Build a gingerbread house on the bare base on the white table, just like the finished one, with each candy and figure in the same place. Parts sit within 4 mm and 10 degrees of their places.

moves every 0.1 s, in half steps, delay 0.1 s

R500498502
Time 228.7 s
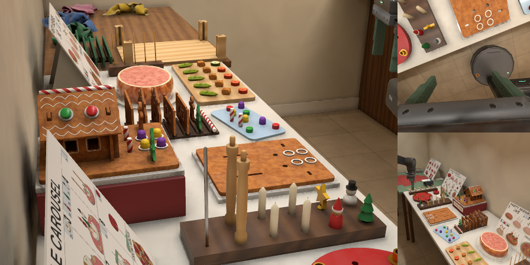C524 R593573501500600500503500600110e649470560

B503503500
B512511500
B524521500
B533529500
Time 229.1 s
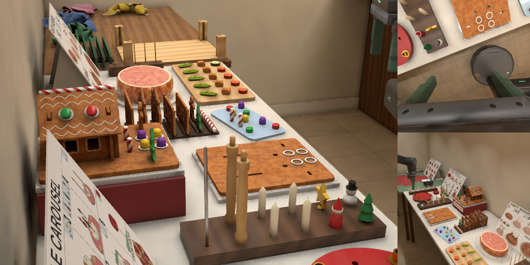C524 R588573498500600500503500600110e643470556

R494504498 B539534501
B541536501
B539534500
B533529500
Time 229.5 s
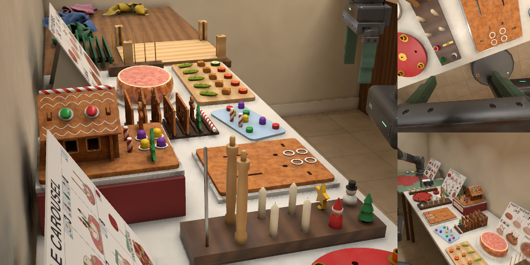C524 R569574482500600500503500600110e625470541

B524521500
B513511500
hold
R506496504
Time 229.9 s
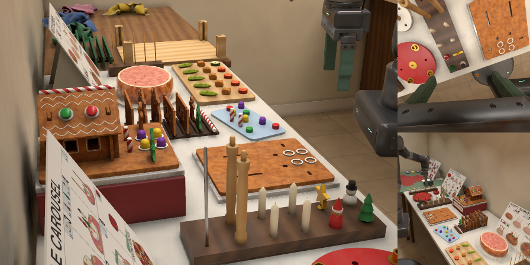C524 R562574476500600500503500600110e618470535

hold
hold
hold
hold
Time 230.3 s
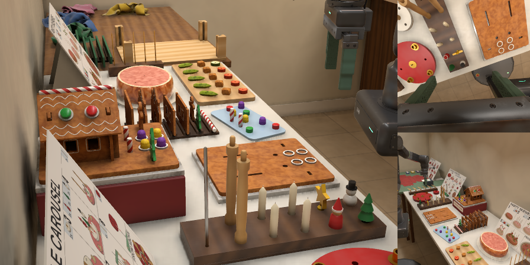C524 R562574476500600500503500600110e618470535

hold
R500504502
R500516502e500518500
R502532502e502536502
R502544504e500544500
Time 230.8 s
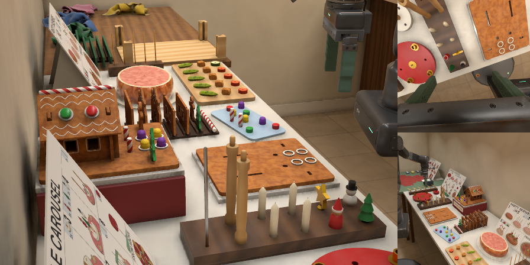C524 R562575476500600500503500600110e618472535

R500550502e498542496
R500546502e498542496
R500540502e500540500
R502532504e502538502
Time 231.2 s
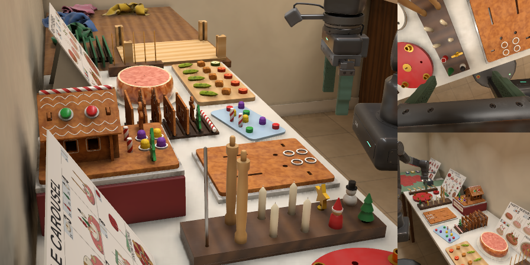C524 R562587476500600500503500600110e618484534

R502520504e504532506
R500506502
hold
hold
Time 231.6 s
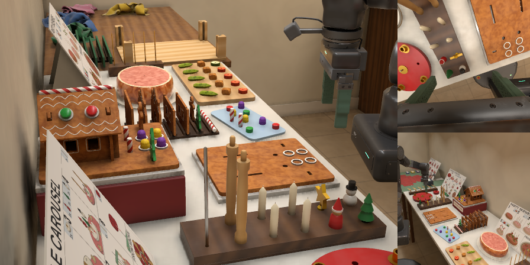C524 R562591476500600500503500600110e618488535

hold
hold
R492504532500498500460
R480512563500494500460
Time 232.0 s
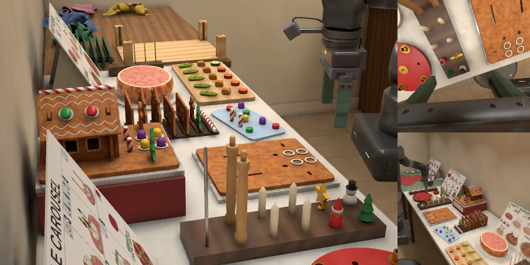C524 R562591477500600500503500600110e618487536

R472518590500490500460
R467522602500486500460
R465526608500484500460
R464528610500484500460
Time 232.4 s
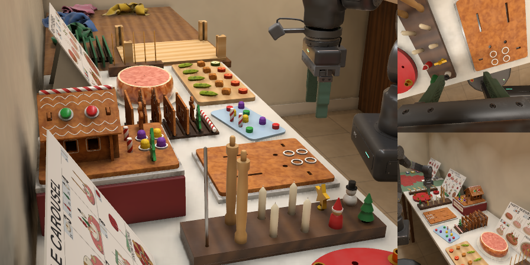C524 R557595494500600500496500600070e618486542

R464528610500486502465
R464530610502486502500
R465530608502484500500
R465532608502482500500
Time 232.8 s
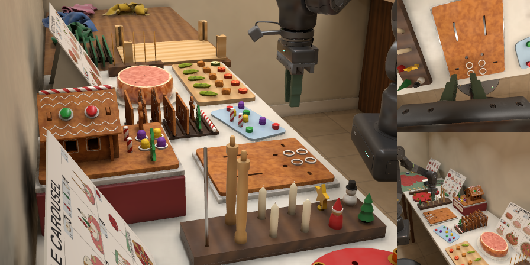C524 R549601518500600499484501599025e616485548

R463532608502484502500
R465534608502484502500
R465534608502484500500
R465534608502484500500
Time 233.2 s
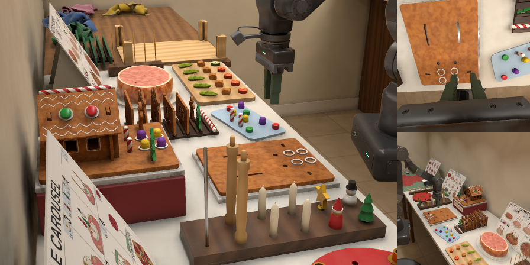C524 R542609542500600499472501596025e609487552

R465538608502482500500
R465540606502482500500
R465542602502484502500
R467542596502486502500
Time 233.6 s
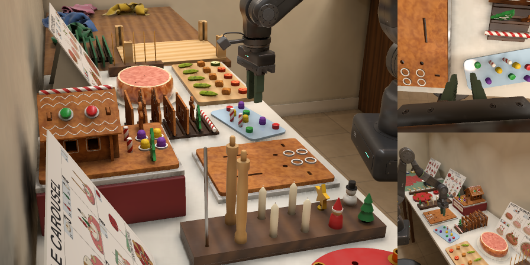C524 R534617566501600500459501591025e596490557

R475540574502490500500
R485536547502492500500
R493520522
hold
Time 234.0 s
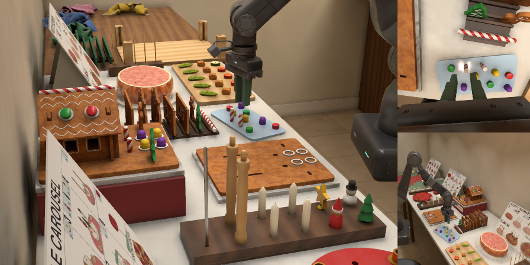C524 R529626583501600500451501587025e584495564

hold
hold
R500500500
R500516500
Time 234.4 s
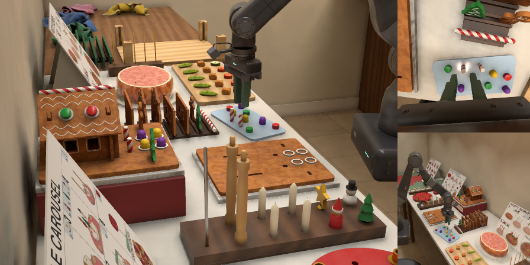C524 R529627583500600500451500587025e584496564

R500544498498500502500
R500556496
R500550498
R502534500
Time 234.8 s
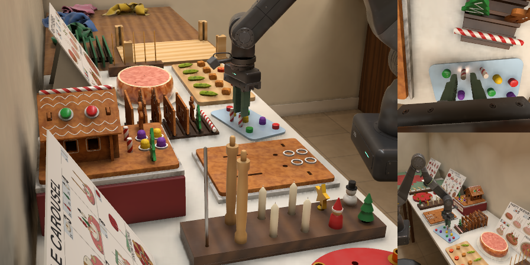C524 R528636583500600499451500587025e575501565

R502514500
hold
hold
hold
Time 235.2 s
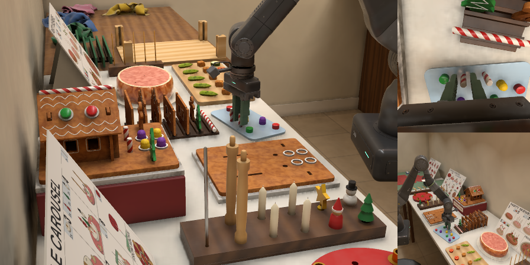C524 R528639583500600499451500587025e574502565

hold
R502496500
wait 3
R502500500500500500484
hold
hold
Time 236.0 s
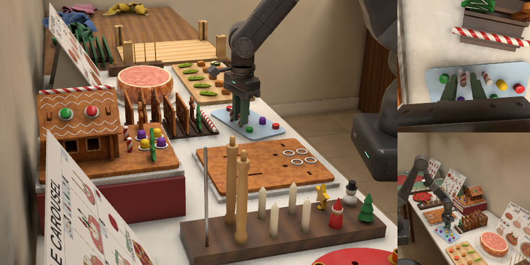C524 R528639583500600499451500587025e574502565

hold
hold
hold
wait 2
R505474492
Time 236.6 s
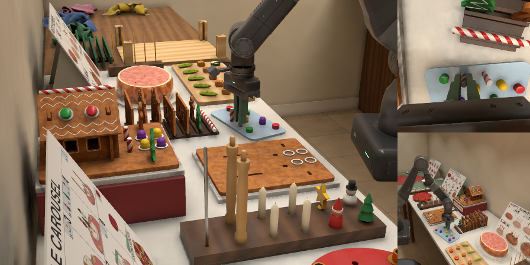C524 R528639583500600499451500587010e574502565

R509450481500502500500
R521444449500506500500
R530448418500510500500
R535460400500512500500
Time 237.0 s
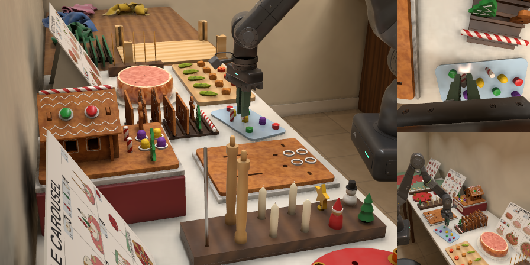C524 R531629575500600500454500589010e586495559

R539474394500512500500
R539484392500512500500
R540490390498512500500
R540496390498512498500
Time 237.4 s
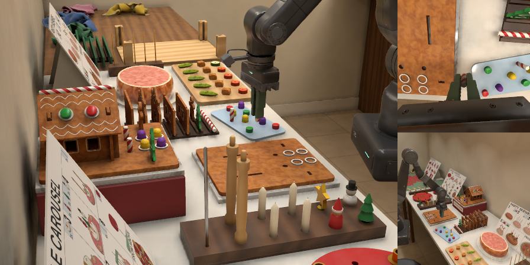C524 R539624551499600501462499593010e596491549

R540502390498514498500
R539510392498514500500
R537518398498512500500
R527524424498508500500
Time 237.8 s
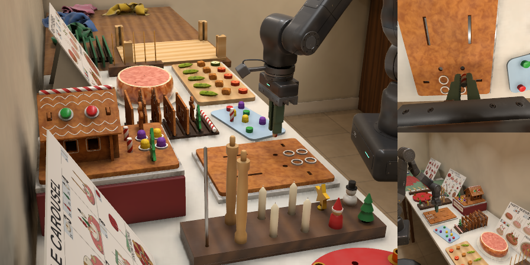C524 R547625527499600501472499596010e600492539

R517528451498506500500
R510518477
hold
hold
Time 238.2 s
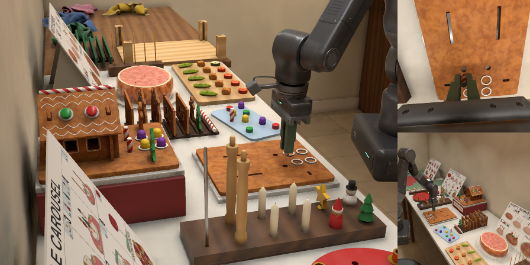C524 R550630517499600500476500597010e598493534

hold
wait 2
R500500502
hold
hold
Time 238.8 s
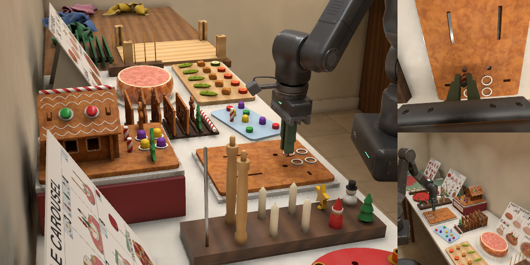C524 R550630517499600500475500597010e598493534

hold
R500512502
R500522504
R500522502
R500518502
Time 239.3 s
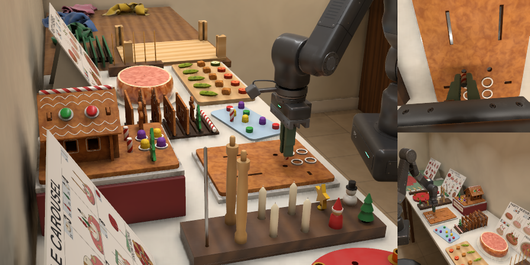C524 R549632518499600500475500597010e596495532

R500512500
R502508502
R502508502
R500512502
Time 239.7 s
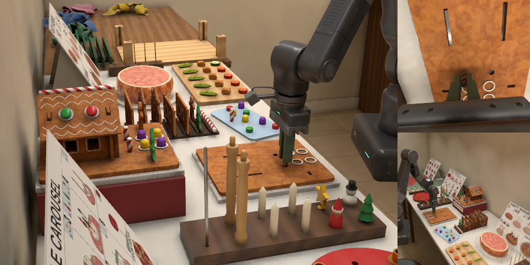C524 R549636518500600500475500597010e593496530

R500512500
R502510500
R502506502
hold
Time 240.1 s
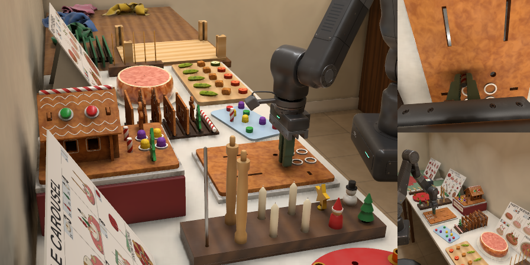C524 R549638518499600500475500597010e591498529

hold
R500502502500500500511
hold
hold
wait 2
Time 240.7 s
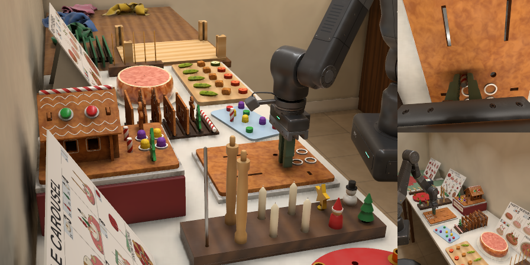C524 R549639518500600500475500597021e591498529

hold
hold
R502498500
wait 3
R502472502
R499446508500500500504
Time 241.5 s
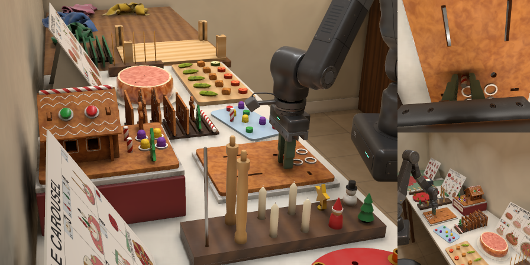C524 R549638518500600500475500597021e593497530

R490442535
R477452567
R468464592
R463474606
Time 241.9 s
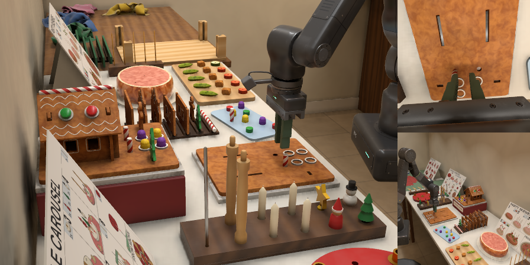C524 R547627525499600500475500597021e598492538

R460482612
R460488612
R460490612
R460494612
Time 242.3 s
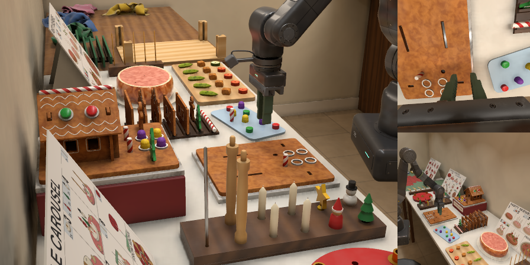C524 R539623549500600499476501597025e596491550

R458498611
R458502611502498500500
R460506612
R465512606
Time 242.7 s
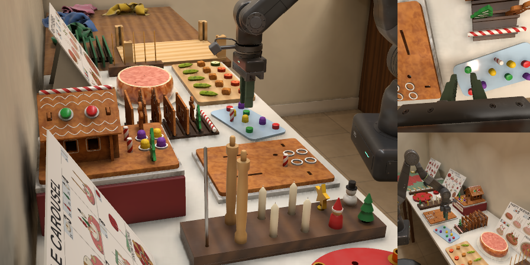C524 R530622574500600499475501597025e589493560

R472520580
R483524551
R492516524
hold
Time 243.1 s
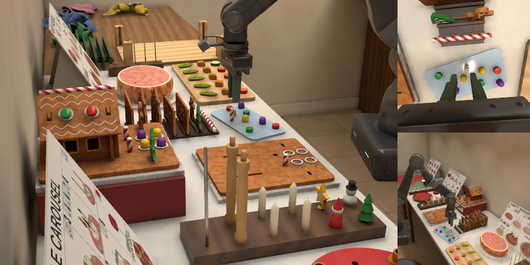C524 R524626592500600499475501597025e581498569

R502498500
hold
hold
hold
hold
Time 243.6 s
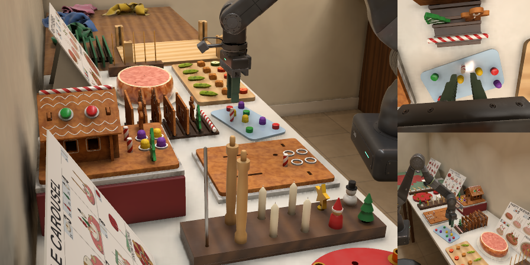C524 R523627593500600500475500597025e580498569

R502498496
hold
hold
hold
R500530500
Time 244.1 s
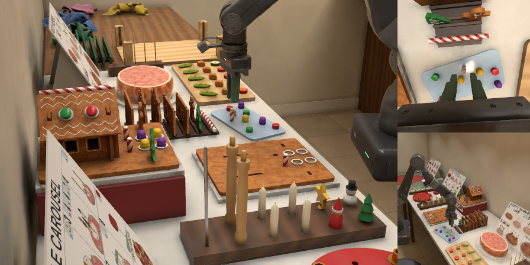C524 R524627593500600500475500597025e580498569

R498558500
R498558500
R502542500500502500500
R504522498
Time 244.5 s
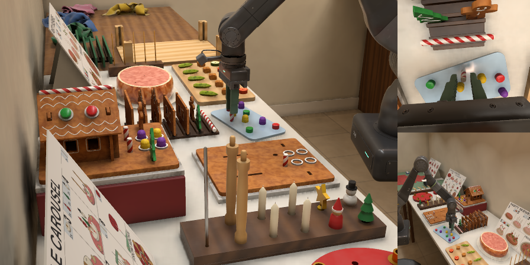C524 R523636593500600500475500597025e573503570

R502506498
hold
hold
R502500500500500500484
hold
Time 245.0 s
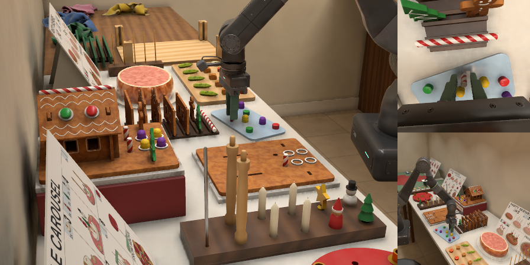C524 R523639592500600500476500597025e571504570

hold
hold
hold
hold
R505480490
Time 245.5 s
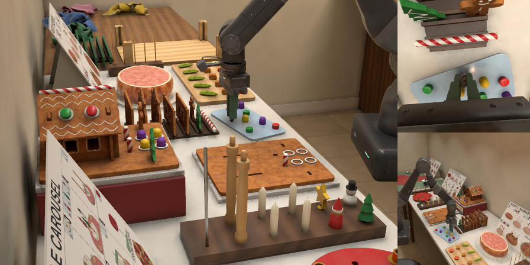C524 R523639592500600500476500597011e571504570

R510462475
R524458447
R533464422
R538470408
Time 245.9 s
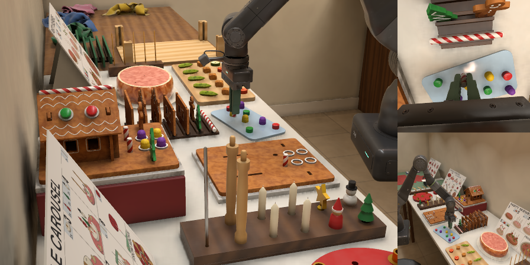C524 R525633586500600500476500597011e577500566

R541476405
R541480403
R541484401
R541488401
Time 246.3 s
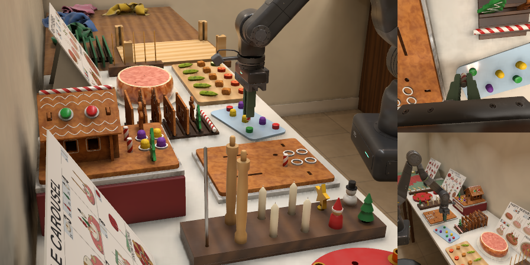C524 R533628565500600500476500597011e587494556

R541492401
R541500403
R536506408
R529516432498500498500
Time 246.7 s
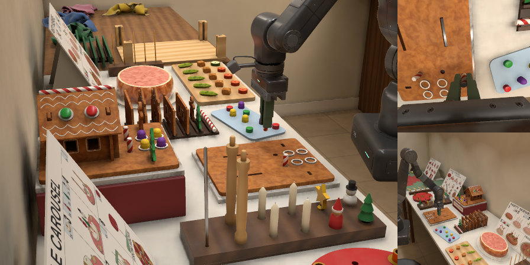C524 R542626543500600500476499597011e595492546

R519520459
R507514480
hold
hold
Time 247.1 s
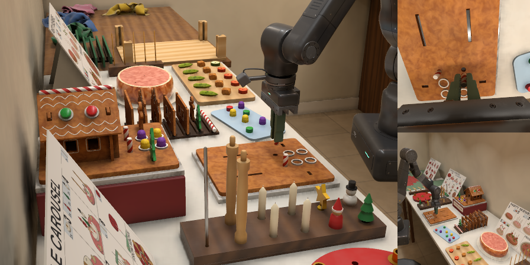C524 R546630532501600500476500597011e595493540

hold
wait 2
R500500502
hold
hold
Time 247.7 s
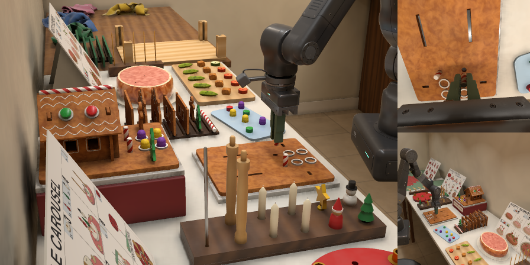C524 R546630532501600500476500597011e595493540

R502498502
hold
R502500502
R502510502
R502520502
R502520500
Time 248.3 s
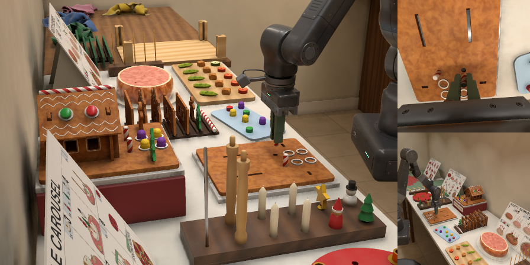C524 R546631532501600500476500597011e593494539

R502516500
R502512500
R502508502
R502508502
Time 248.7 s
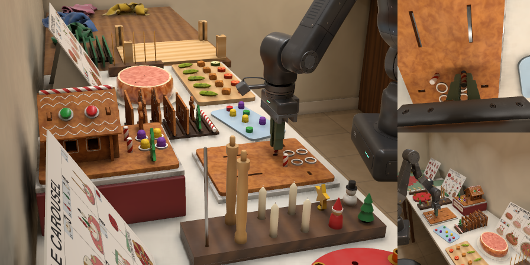C524 R546635532501600500476500597011e591495538

R502512502
R502514500
R502514500
R502510502
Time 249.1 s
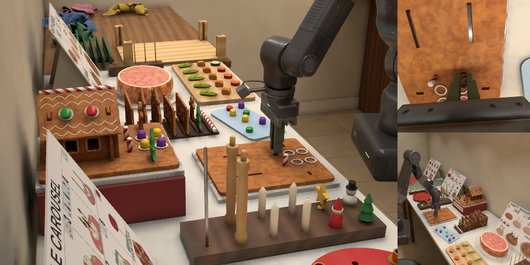C524 R546637532501600500476501597011e588497537

hold
hold
R502492502
R502484502
R502486502
